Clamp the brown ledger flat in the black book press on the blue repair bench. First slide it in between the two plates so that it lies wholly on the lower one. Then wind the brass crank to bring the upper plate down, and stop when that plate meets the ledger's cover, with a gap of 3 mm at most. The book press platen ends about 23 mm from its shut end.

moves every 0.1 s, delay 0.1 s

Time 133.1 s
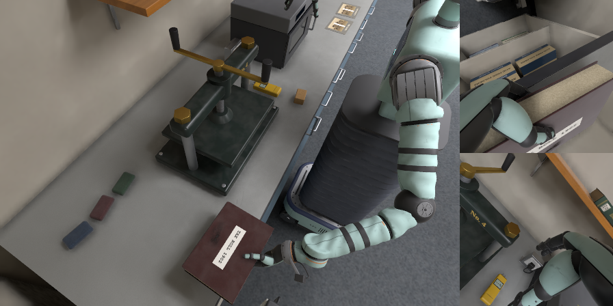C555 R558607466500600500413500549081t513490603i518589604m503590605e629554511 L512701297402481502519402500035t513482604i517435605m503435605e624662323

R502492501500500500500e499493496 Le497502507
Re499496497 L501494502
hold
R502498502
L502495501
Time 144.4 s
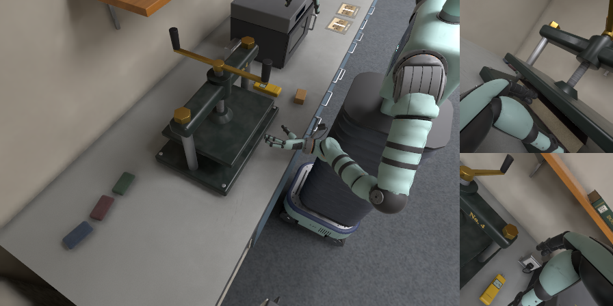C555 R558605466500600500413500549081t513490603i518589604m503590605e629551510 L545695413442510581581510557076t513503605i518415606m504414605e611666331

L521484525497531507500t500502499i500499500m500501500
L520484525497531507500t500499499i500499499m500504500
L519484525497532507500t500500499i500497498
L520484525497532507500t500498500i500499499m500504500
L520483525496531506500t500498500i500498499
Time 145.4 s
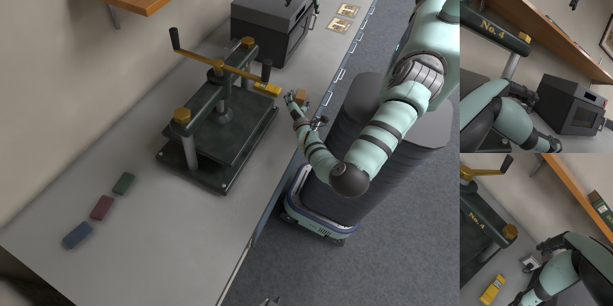C555 R558605466500600500413500549081t513490603i518589604m503590605e629551510 L569678442546520586581531450061t513495605i517420606m504423605e575641331

L505471522490516501500t500499499i500507499m500505500
L500467519488511500500i500509499m500505500
L494463517486504499500t500497500i500509500m500505500
L489461516485499497500t500496500i500505500m500505500
L485457515483495496500t500495500i500505500m500505500
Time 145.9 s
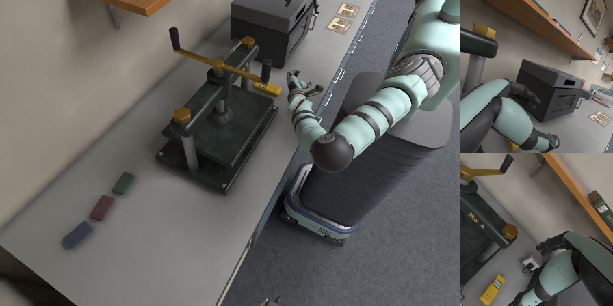C555 R558605466500600500413500549081t513490603i518589604m503590605e629551510 L568662452563536569569517429049t513492605i517431605m504430605e561624339

L481454514481492496500t500494500i500507500m500507500
L479453513480491497500t500490500i500505500
L478454510480491499500t500489500i500507500m500507500
L475457504479492502500t500490500i500505500
L474462496479492505500t500495500i500505500m500505500
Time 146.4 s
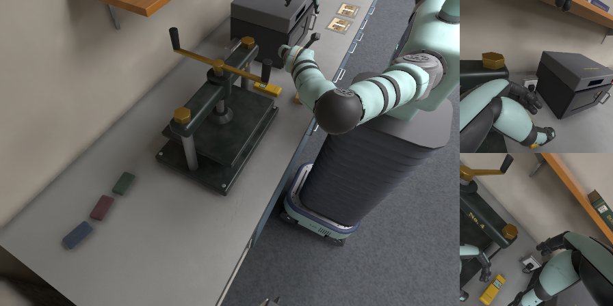C555 R558605467500600500413500549081t513490603i518589604m503590605e629551510 L556639458555557561579488440029t513481605i517439605m504439605e557596346

L471467487479492509500t500496500i500505500m500505500
L467471481479493512500t500496500i500505500m500505500
L465474477478493514500t500496500i500505500m500505500
L464476475477493515500t500495500i500506500m500505500
L464477475477493515500t500495500i500506500m500505500e502482510
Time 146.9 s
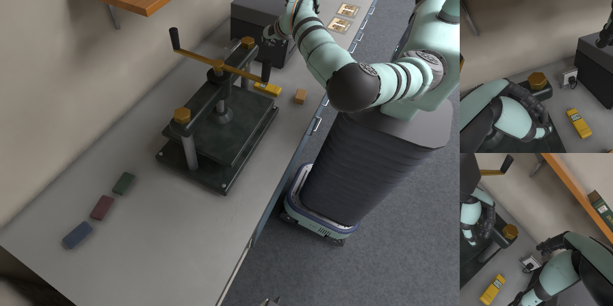C555 R558605466500600500413500549081t513490603i518589604m503590605e629551510 L539625449537583542589482457017t513475605i517445605m504445605e560583348

L467480478479494514500t500495500i500506500m500505500
L480487487487496510500t500492498i500505499m500503499
R502498500 L494494496t500498500i500502500m500502500
hold
L501499500499500501500
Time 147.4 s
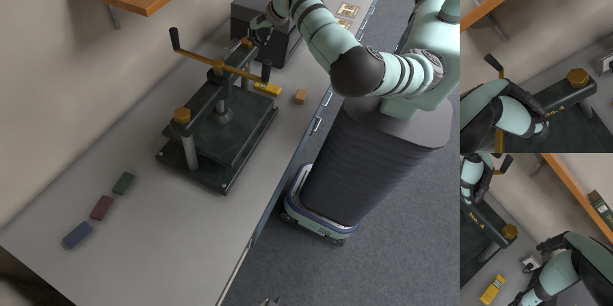C555 R558605466500600500413500549081t513490603i518589604m503590605e629551510 L525618439517597518595489469003t513468604i517453605m504451605e560577351

hold
hold
hold
hold
L502499501
L502499501
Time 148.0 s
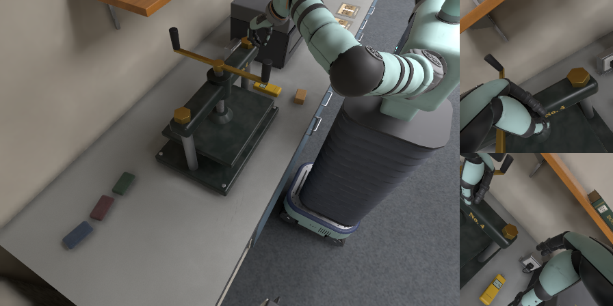C555 R558605466500600500413500549081t513490603i518589604m503590605e629551510 L525618439517597518595489469004t513469605i517453606m504452606e560577352

hold
hold
L481505504
L461513505
L461517501499500499500
L471518496499501499500
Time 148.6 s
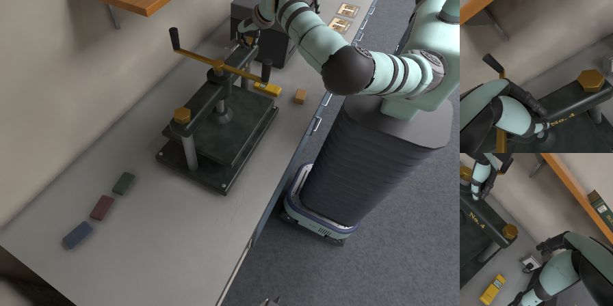C555 R558605466500600500413500549081t513490603i518589604m503590605e629551510 L516621440517597518595489469004t513469605i517453606m504452606e557579355

L482519489498501499500
L492519483496500499500
L502511479493500498500
L507502477490501497500
L504498473486502499500
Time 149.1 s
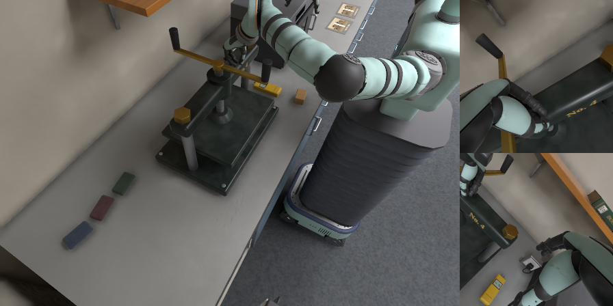C555 R558605466500600500413500549081t513490603i518589604m503590605e629551510 L507631431522597509593482470004t513469605i517453606m504452606e555583355

L498498469483502502500
L490498469484502505500
L479500466485501509500m498501500
L469500464489500513500m497499500
L462503468493500515500
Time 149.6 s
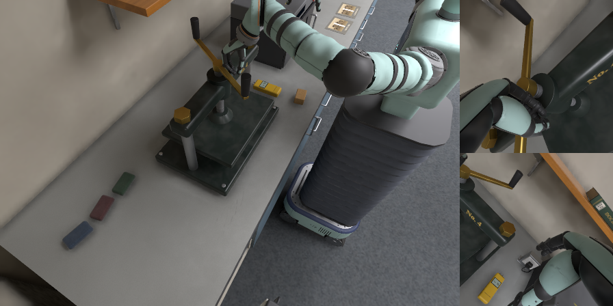C555 R559605469500600499413500549081t513490603i518589604m503590605e629551510 L503630418511597480594483470001t513469605i517453606m505458603e557582353

R495500492 L459505483497500516500m498492503e496503504
L461503500501501516500m498491503
L467499517505502516500m499492503
L473498527509502515500
R504498505 L480497533513502512500i501494501m501501500
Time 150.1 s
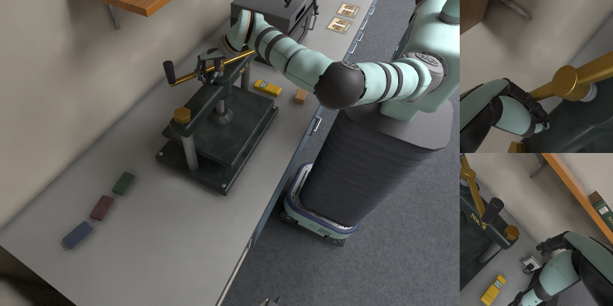C555 R557605465501600500413500549081t513490603i518589604m503590605e629551510 L484631411485597479595508469002t513469605i517458604m502451606e555584354

R502498501 L486498535515502509500i501493502m501503499
R500499498 L494500535517502504500i501493502
L502500535517503500500i501494501
L512498534516503496500
R503498502 L523498533515502491500i501500500
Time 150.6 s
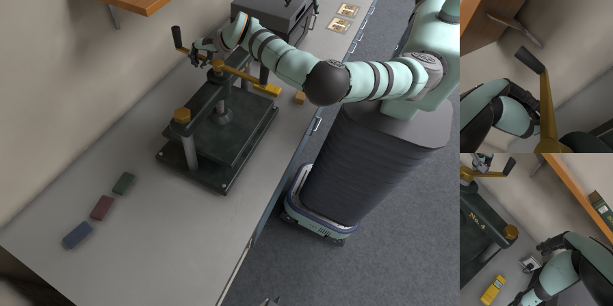C555 R557605465501600500413500549081t513490603i518589604m503590605e629551510 L477631431475596510592527471005t507469604i518450606m503452605e551589359

L532498531512502488500t509501501i500502500
L539498527508502486500e502493501
L542499515503502484500t511508503e504491498
L541499500498502483500t508509502e505494494
L535497486495502484500t503505501i500501500e506493492
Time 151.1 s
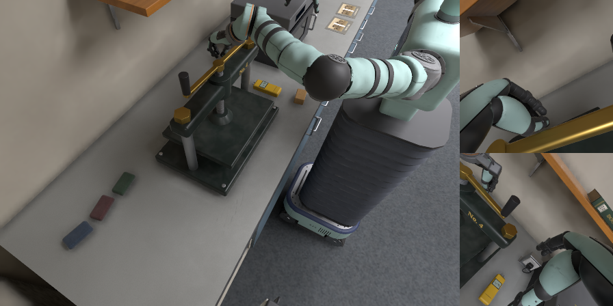C555 R558605468500600500413500549081t513490603i518589604m503590605e630550511 L494631443501597525595507471003t515467605i518452606m503452605e552587359

R500499495 L529499476491502485500t499504501
L523499470487502488500t495505501
L517499467485502492500t494506501
L509498467483502497500t493506501
L501497467482502501500t493505501
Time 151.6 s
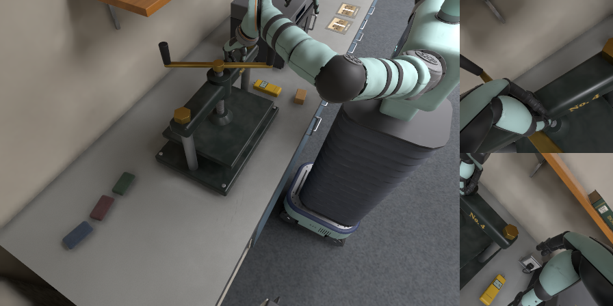C555 R557605466501600500413500549081t513490603i518589604m503590605e629550510 L507631429522597505593480470005t516469605i518453606m504451606e556583354

L490498465483502505500t497500500
L480499463486501509500t500498500m499503499
L470500466489500513500
L463503474493500515500t501498499
L460504489497501516500m499494502
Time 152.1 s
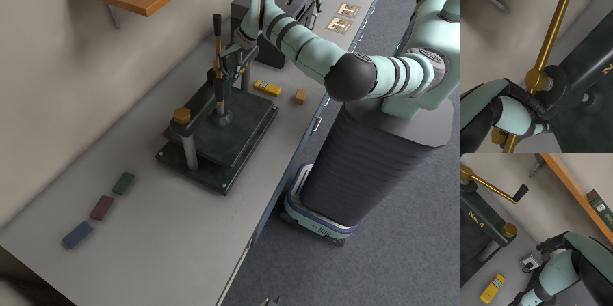C555 R559605467500600500412500548081t513490603i518589604m503590605e629550510 L502630414509597478594485470003t512470605i518453606m504458603e557582352

R497500502 L461502503501502517500m498493503
L466500515505502516500m498492503
L471499525509502515500
L478498531513502513500i500494501m501500500
L484499534516502509500i500492502
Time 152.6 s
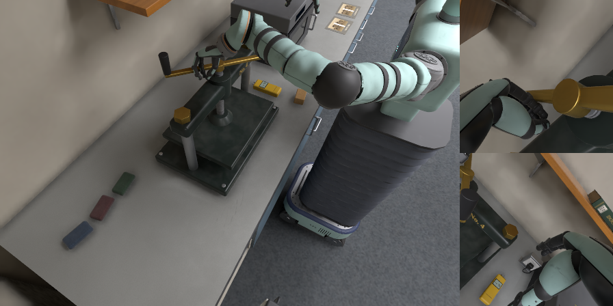C555 R558605466500600500413500549081t513490603i518589604m503590605e629551510 L481631415480597483594513468002t512469604i517459604m502451606e554587354

L493499536517502504500i500493501m501502499e493505511
L503499537517502500500i500494501e495502510
L514498536516503496500i501495501
L523498535515503492500i501498501
L531498532512502488500t508497500i500504499m500502499
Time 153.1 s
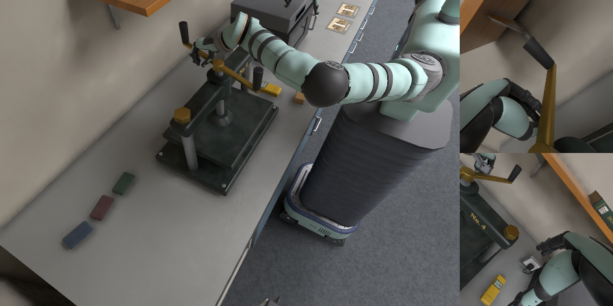C555 R557605465501600500413500548081t513490603i518589604m503590605e629551510 L478631432476596513592526472004t505468603i517450605m503452605e551589359

L538498526508502485500t509496500i499508498m500503499
L541499514503502484500t507508503i500503499m500501500
L540498500499502484500t505510503m500500501
L535497486495502484500t502508503m500499501
R500499495 L530499477491502485500t501508502m500499500
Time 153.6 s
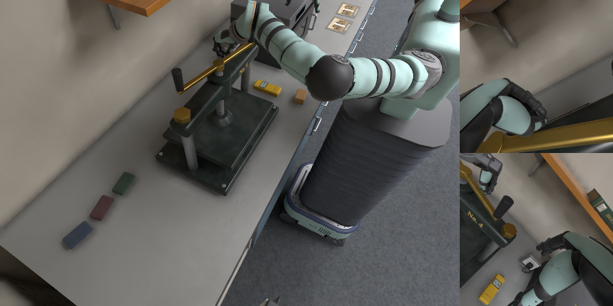C555 R558605468500600500413500549081t513490603i518589604m503590605e629550511 L498631442507597524595501470000t514464603i518453605m503453605e552587358

L524499471487502489500t499508503
L517499468485502492500t498508502
L509498467483502496500t496508502
R503498502 L501497467483502500500
L493498468485501504500t498499499
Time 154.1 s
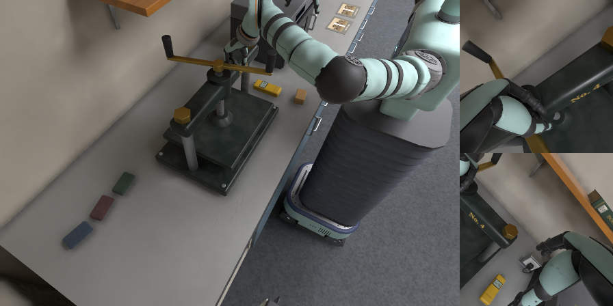C555 R558605467500600500413500549081t513490603i518589604m503590605e629551510 L508631426522597497593478469009t514473606i518452605m505450606e556583354

L489499470489500505500t499496499m499503500
L490500478494499503500m499501500
L493502488
Lm499498500
hold
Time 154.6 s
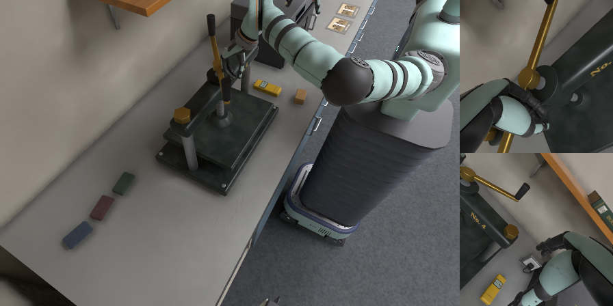C555 R558605465500600500413500548081t513490603i518589604m503590605e629551510 L505631415517597484593479471003t512470605i518452605m504455605e557583352

L500500504
Lm499496501
L496500498499500502500m499496501
L489500491496501505500m499495502
L480500487494501509500
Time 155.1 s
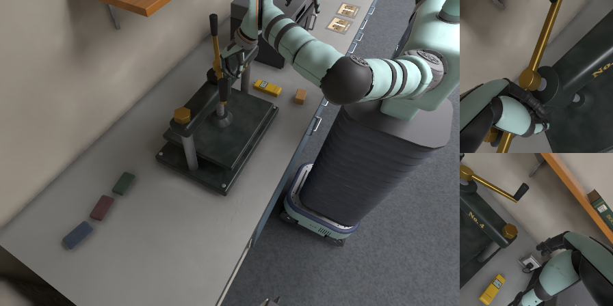C555 R558605467500600500413500549081t513490603i518589604m503590605e629551510 L504631415514597482594481471002t512470605i518452605m503457603e557583352

L470501487495501513500m499491503
L464503492497502515500m499489504e497503503
L462503500501502516500m499487504
L463503510505502515500i500499501m499487504
L468501519509502514500
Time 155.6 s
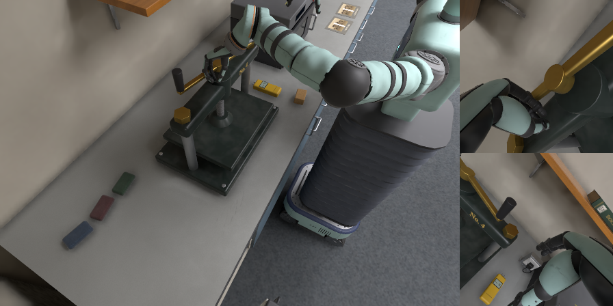C555 R559605466500600500413500549081t513490603i518589604m503590605e629551510 L489630411491597476595501469003t512469605i518455604m503453605e556584353

L475500527512502512500i500494503m501501500
L484499533514502509500i500494502m501506499
L493498537516502506500i500493502
L501497538517502502500i501494501m500504499
L508497535516503499500m500502499
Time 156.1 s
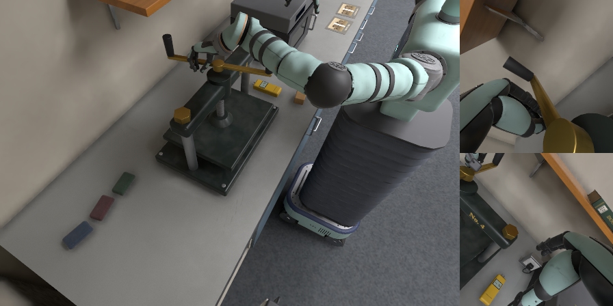C555 R558605466500600500413500549081t513490603i518589604m503590605e629551510 L476631426473596501592526471005t512469605i517453606m503451606e552589357

L513498530513503496500
L513498523509502496500t507499500i500502499
L510498516504501498500t509501501i500503499
Lt509502500
hold
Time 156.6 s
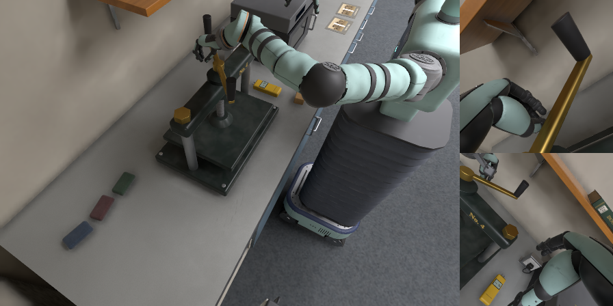C555 R558605467500600500413500549081t513490603i518589604m503590605e629551511 L480631437479596518593525472002t512467604i518451605m503452605e550591360

Lt505503501
Lt503505501
L500488498499499502500t502506502
L498473496498499503500t500507501i500499500m500499500
L500460495498500503500t497507500i500495500m500495500e504485501
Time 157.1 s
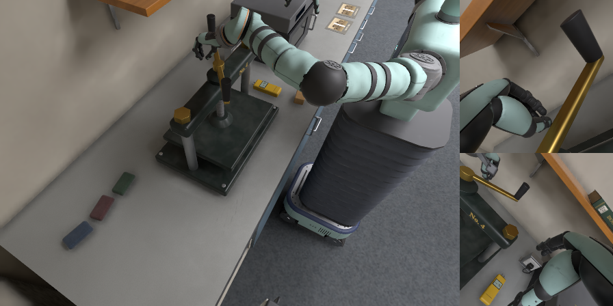C555 R557605466500600500413500549081t513490603i518589604m503590605e629551510 L479628437478596517592526472005t517470605i518452605m503452605e551590360

L504454497498500502500t496501500i500499500m500498500e506482501
L509452497t497504500i500494500m500494500
L513454496499500499500t498502500i500496500m500496500
L520460493499500498500t499506500i500493500m500493500
L529469489498500497500t499504500
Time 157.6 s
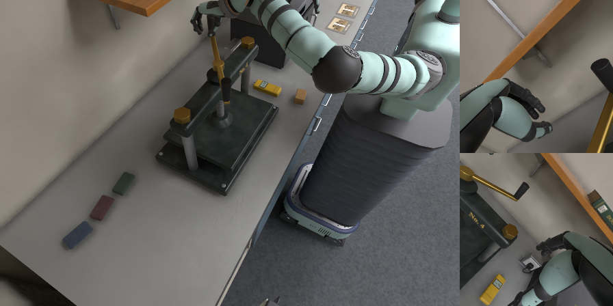C555 R558605466500600500413500549081t513490603i518589604m503590605e629551510 L482606434476596515592527472015t513475605i518447605m503447605e554581359

L538479486497500495500t500505500i500496500m500495500
L545487483496500494500t500501500m500498500
L548491482495500493500t500505500i500495500m500496500
L549493482495500493500t500502500i500497500
L550494482495500492500t500506500i500495500m500495500
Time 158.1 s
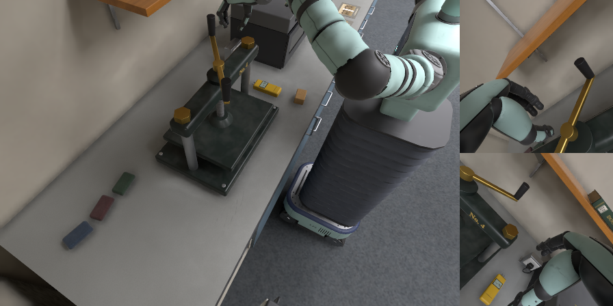C555 R558605466500600500413500549081t513490603i518589604m503590605e629551510 L505596425486599508594516470028t512481605i518440605m503440605e562577349

L549494481495500492500t500501500i500499500m500498500
L549493481495500492500t500506500i500495500m500495500
L549493482495500492500t500510500i500491500m500491500
L535495487497500494500t500515500i500486500m500486500
L515497495t500518500i500483500m500483500
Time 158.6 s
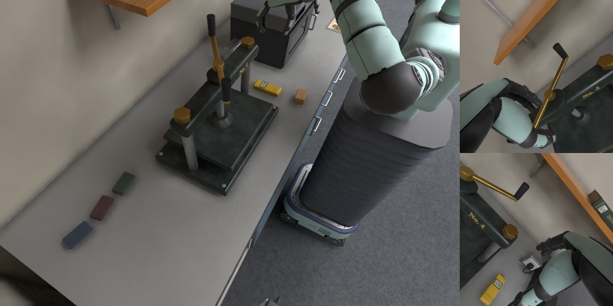C555 R558605466500600500413500549081t513490603i518589604m503590605e629551510 L529594415497600501595503470040t512487605i518434605m503434605e571575340

Lt500518499i500482499m500482500
Lt500514498m500487499
Lm500492500
hold
hold
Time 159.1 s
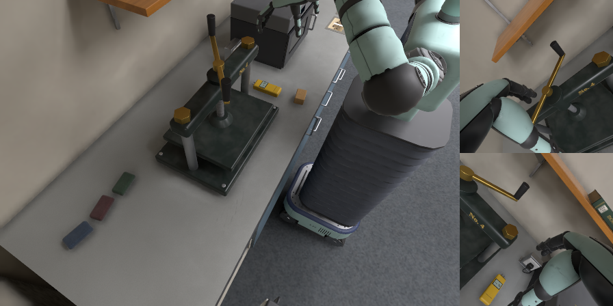C555 R557605466501600500413500549081t513490603i518589604m503590605e629551510 L533593414500600500595500470080t512510603i518411604m503411605e572575339

L504498499
hold
hold
hold
hold
